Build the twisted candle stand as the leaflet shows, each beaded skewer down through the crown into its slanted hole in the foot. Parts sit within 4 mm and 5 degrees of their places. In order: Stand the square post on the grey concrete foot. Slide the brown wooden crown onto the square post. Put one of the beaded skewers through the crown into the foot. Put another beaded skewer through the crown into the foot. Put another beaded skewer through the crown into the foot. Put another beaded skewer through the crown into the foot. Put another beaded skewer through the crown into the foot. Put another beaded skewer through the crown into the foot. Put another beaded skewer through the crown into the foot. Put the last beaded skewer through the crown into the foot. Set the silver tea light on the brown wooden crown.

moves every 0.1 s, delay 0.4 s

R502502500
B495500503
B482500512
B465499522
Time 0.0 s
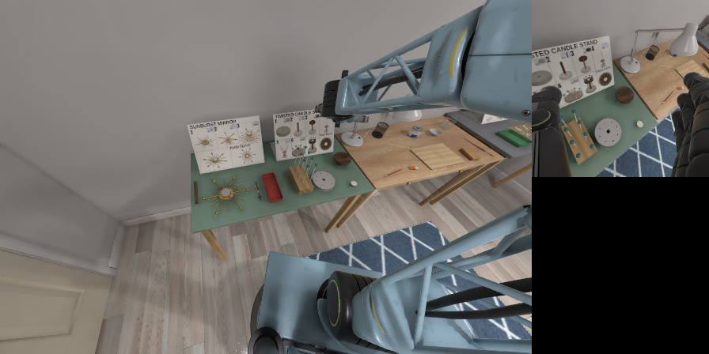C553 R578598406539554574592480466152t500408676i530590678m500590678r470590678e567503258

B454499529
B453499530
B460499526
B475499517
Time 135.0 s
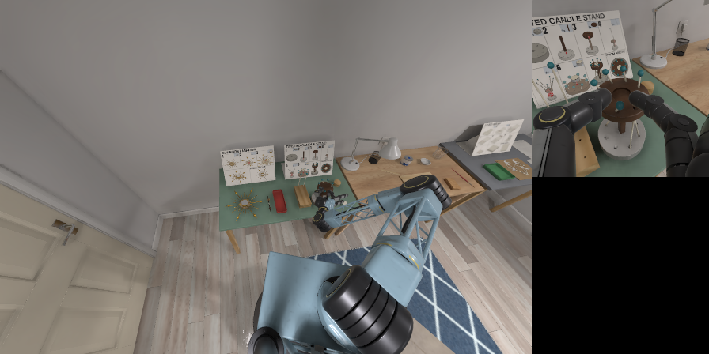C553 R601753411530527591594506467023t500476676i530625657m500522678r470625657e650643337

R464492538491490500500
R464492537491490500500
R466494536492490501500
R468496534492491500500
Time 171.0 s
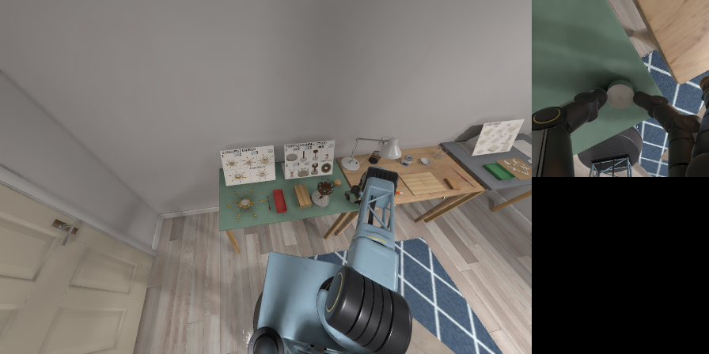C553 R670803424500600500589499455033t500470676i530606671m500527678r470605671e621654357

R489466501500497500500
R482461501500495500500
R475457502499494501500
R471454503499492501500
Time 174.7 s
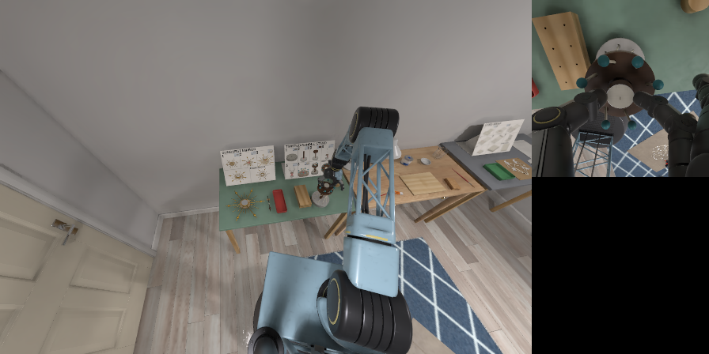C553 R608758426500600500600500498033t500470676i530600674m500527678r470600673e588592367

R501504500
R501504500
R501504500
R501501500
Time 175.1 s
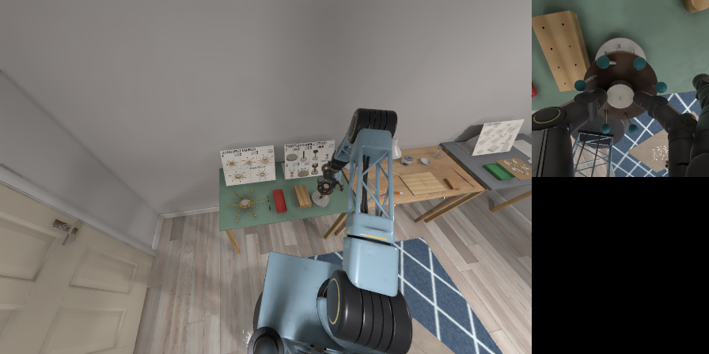C553 R608760426500600500600500498033t500470676i530600674m500527678r470600673e588594367

hold
hold
hold
hold
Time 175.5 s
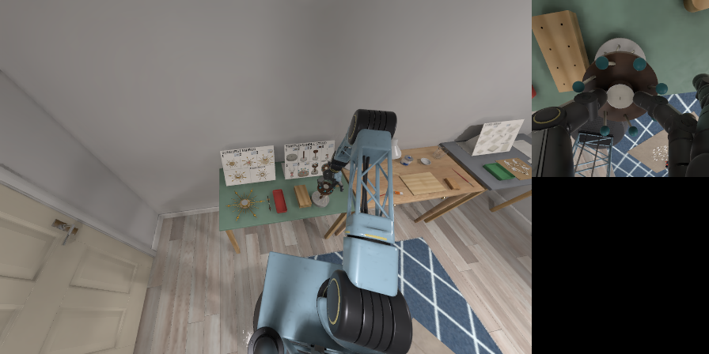C553 R608760426500600500600500498033t500470676i530600674m500527678r470600673e588594368

hold
hold
hold
Rt500504499m500496499
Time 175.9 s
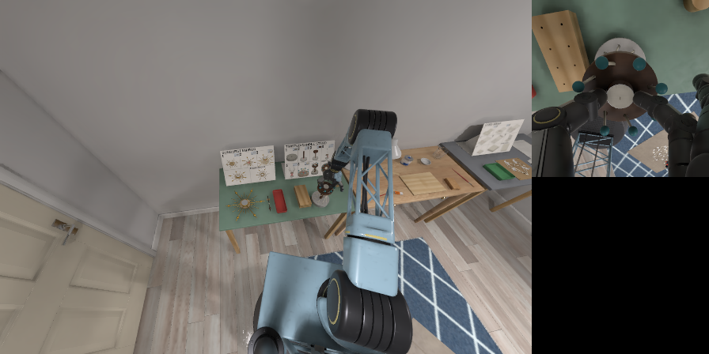C553 R608760426500600500600500498033t500470676i530600674m500527678r470600673e588594367

Rt500501500m500499500
Rt500499500m500501500
hold
Rt500499500
Rt500498500m500501500
Rt500496500m500503500
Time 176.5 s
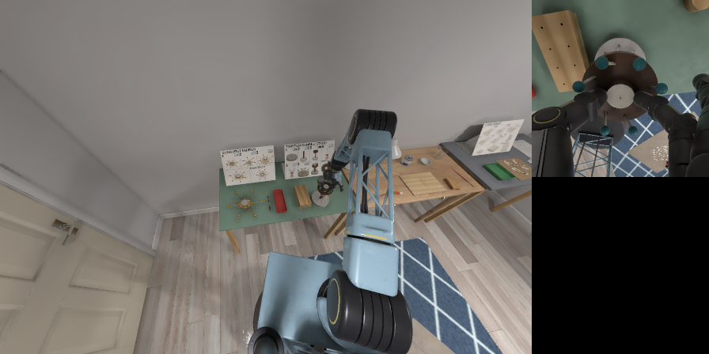C553 R608760426500600500600500498034t500470676i530600674m500528678r470600673e588594367

Rt500496500m500504500
Rm500503500
Rt500499500m500501500
R500501500
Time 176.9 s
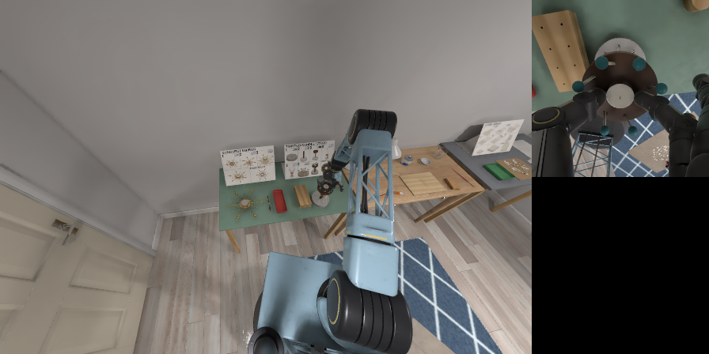C553 R608760426500600500600500498038t500468676i530600674m500529678r470600673e588594367

R500499500
R500495500i500502499r500502499
R501489500i500513493r500512493
R501484500i500516490r500515491
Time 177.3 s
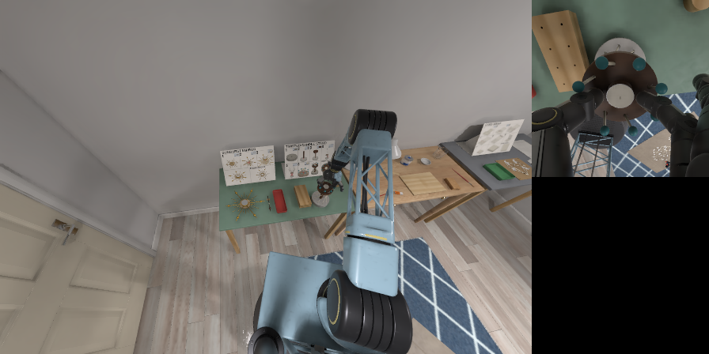C553 R608760426500600500600500498043t500465676i530600674m500532678r470600673e588594367

R501480500i500516489m500501500r500514491
R500479498501501500500t500498500i500512491m500502500r500511493
R499478494505502499500t500495500i500509493m500506500r500508494
R497479488508502499500t500492500m500508500r500507495
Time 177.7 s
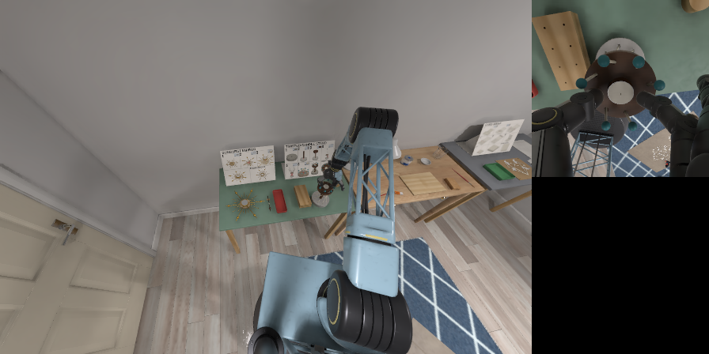C553 R608756426500600500600500498043t500465676i530611668m500532678r470610668e588591366

R495480482512503498500i500502498
R494481478515505498500r500505496
R493481476517506497500i500501499r500504496
R495481475518506497500i500503497r500502498
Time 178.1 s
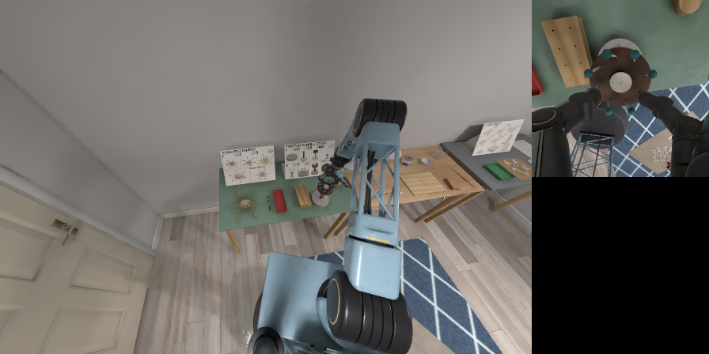C553 R608747424501600507600499496052t500461676i530623658m500537678r470620661e587580362

R494484476517505498500
R495486479515504498500
R496490486511503499500
R497495492507502499500
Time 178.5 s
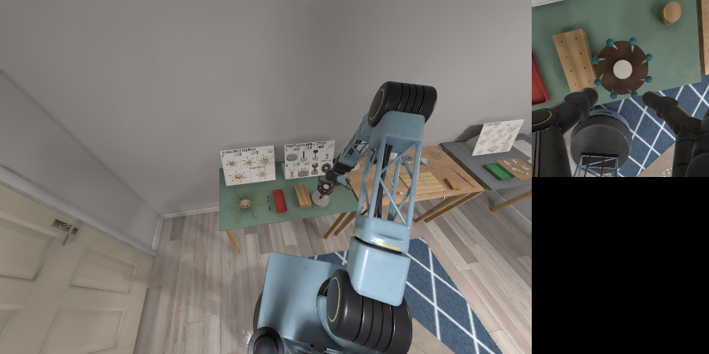C553 R606739417505596526599497490059t500458676i530622659m500540678r470624658e590569356

R499499497
hold
hold
hold
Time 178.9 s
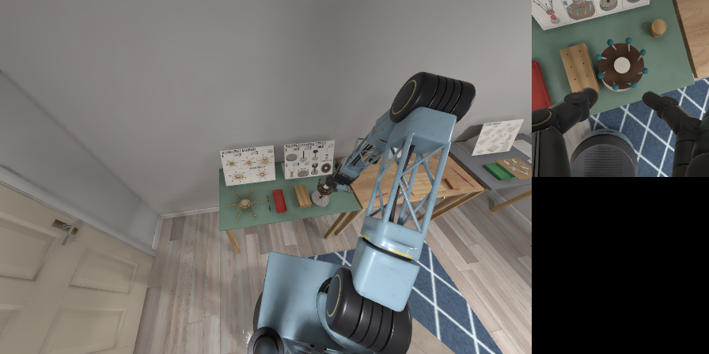C553 R604733409510589544599497483060t500458676i530622659m500540678r470625657e600561347

hold
hold
hold
hold
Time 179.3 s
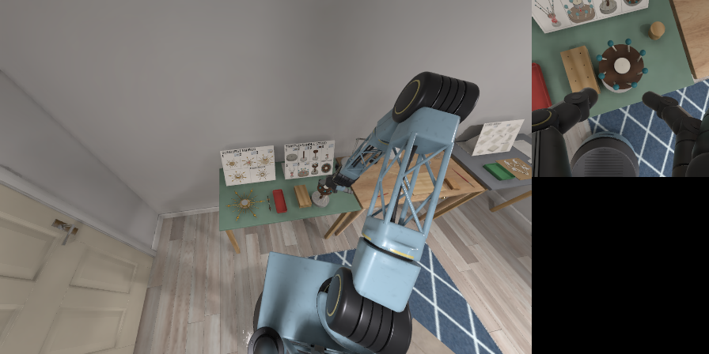C553 R604733409510589544599497483060t500458676i530622659m500540678r470625657e601561347

hold
hold
hold
hold
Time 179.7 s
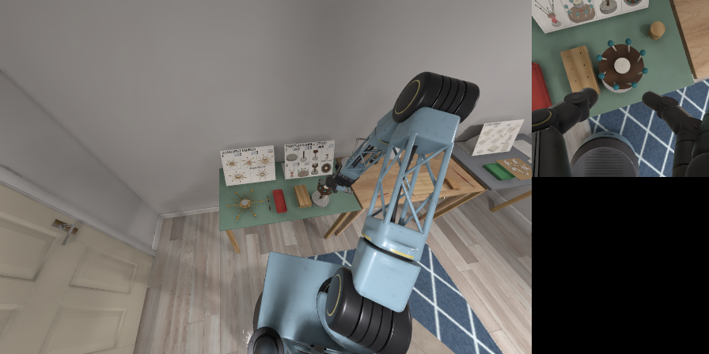C553 R604733409510589544599497483060t500458676i530622659m500540678r470625657e601561347

hold
hold
hold
hold
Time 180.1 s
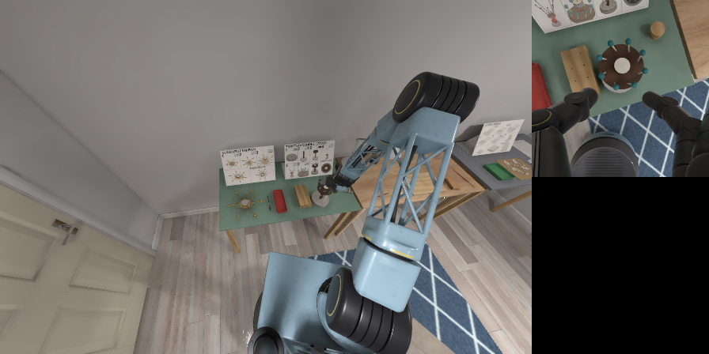C553 R604733409510589544599497483060t500458676i530622659m500540678r470625657e601561347

done
